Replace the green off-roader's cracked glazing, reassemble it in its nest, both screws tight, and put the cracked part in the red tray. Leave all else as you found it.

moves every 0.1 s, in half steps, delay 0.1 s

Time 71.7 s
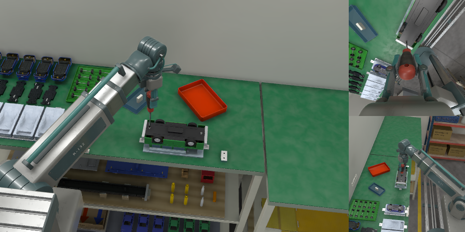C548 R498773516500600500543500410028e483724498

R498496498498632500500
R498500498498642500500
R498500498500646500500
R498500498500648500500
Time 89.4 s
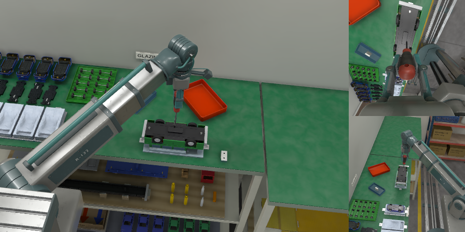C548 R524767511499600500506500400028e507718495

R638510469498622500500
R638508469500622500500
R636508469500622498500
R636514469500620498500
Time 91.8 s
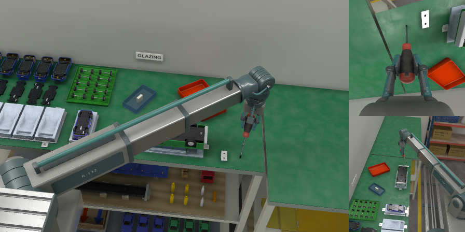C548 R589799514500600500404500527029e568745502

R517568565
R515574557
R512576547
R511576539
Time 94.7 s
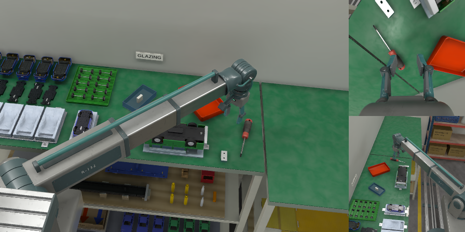C548 R574803527500600500429500570046e553748513

R355486464500584500500
R354486462500582502500
R354486462500576502500
R357488464500568502500
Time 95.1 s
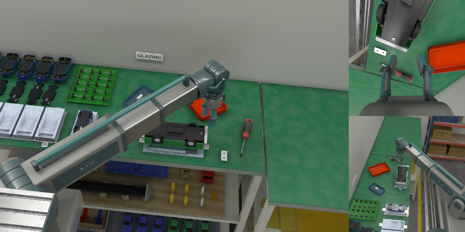C548 R549800521501600500470500595046e529746506

R365490465500556500500
R393500473500540500500
R426510480500526500500
R461512489
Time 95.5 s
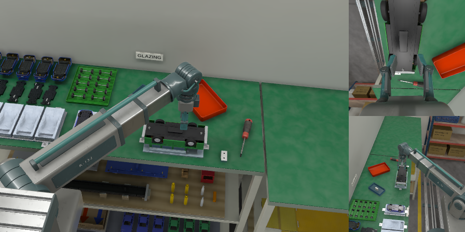C548 R527799515501600500504500600046e508745499

hold
hold
hold
hold
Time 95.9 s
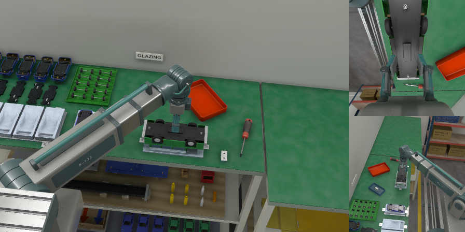C548 R522800514500600500510500599046e503746497

R500516502500500502496
R500532502
R500542502
R500542500
R500528500
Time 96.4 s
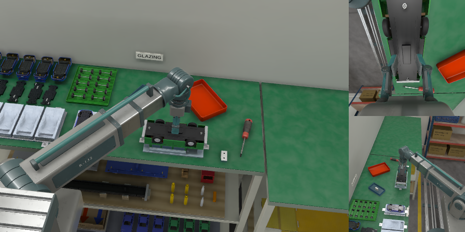C548 R522804514500600500510500599042e503750497

R500514500
hold
hold
hold
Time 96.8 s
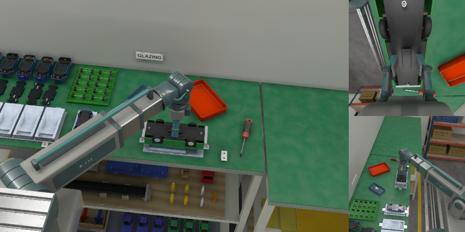C548 R522808514500600500510500599042e503752497

R500500500500500500472
hold
hold
hold
hold
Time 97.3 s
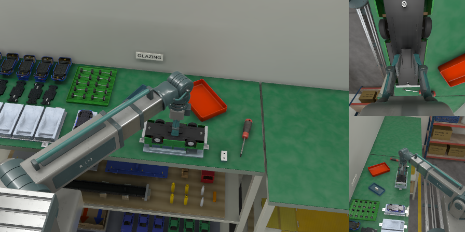C548 R522808514500600500510500599022e503753497

hold
R500498500
R500494500
R500492500
R500490500
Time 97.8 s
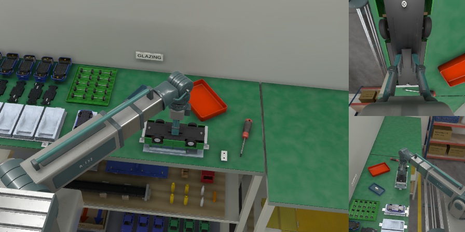C548 R522808514500600500510500599021e503752497

R500490500
hold
hold
hold
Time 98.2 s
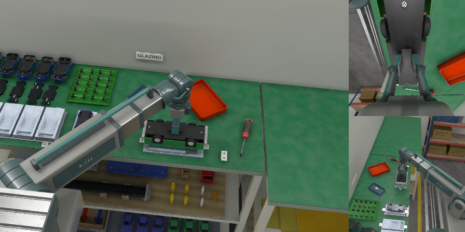C548 R522806514500600500510500599021e503751497

hold
R500482500
R502464500
R512448499
R532444495
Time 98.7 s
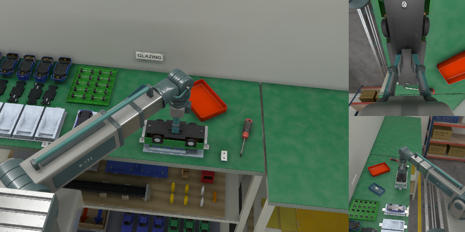C548 R522804514500600500510500599021e503749497

R570460492
R605480489
R635502487
R649514484
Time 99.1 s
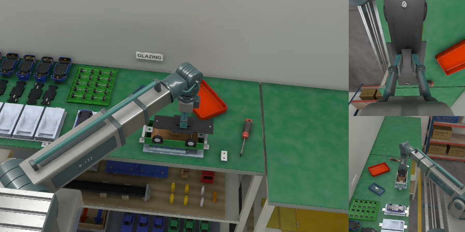C548 R531796513499600500510500599021e512743497

R655518483
R657520483
R657520483
R657522483
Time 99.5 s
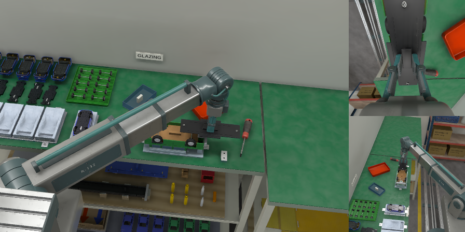C548 R557799510499600500510500599021e537745497

R657522481
R657520483
R657520483
R657520483
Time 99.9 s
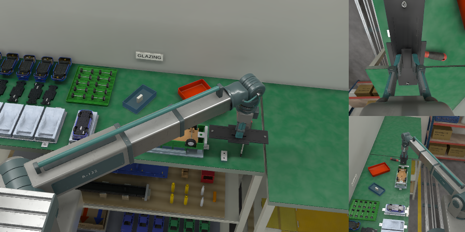C548 R584803507499600500510500599021e562748496

R657520483
R657520483
R655520483
R651524483
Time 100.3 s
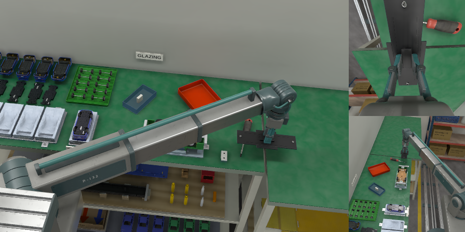C548 R610806505499600500510500599021e588751494

R639530484
R625538486
R601548490
R578556492
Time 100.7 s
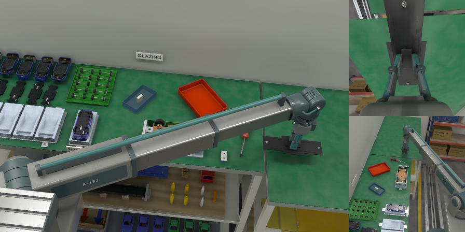C548 R635811502499600500510500599021e612755493

R552560494
R530558498
R514552499
R506542500
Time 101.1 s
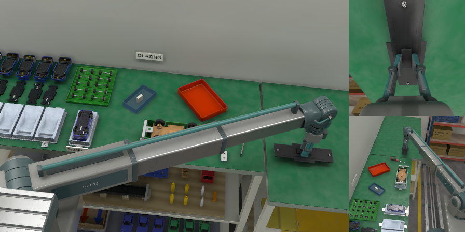C548 R645821501499600500510500599021e622764492

R502528500
hold
R500504500
hold
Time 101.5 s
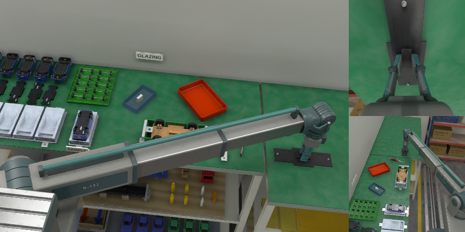C548 R646826501500600500510500599021e623769492

hold
R500502500500500500521
hold
hold
hold
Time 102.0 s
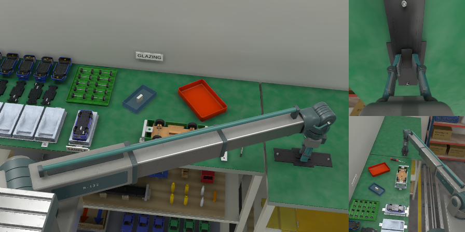C548 R646827501500600500510500599029e623769492

hold
hold
R498488500
R496466500
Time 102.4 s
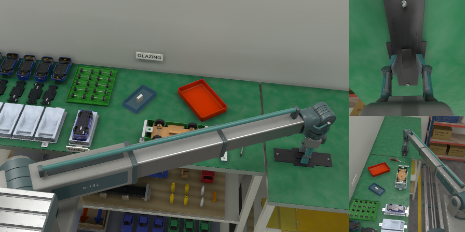C548 R646827501500600500510500599042e623769492

R484444501
R464430503
R434430507
R404436510
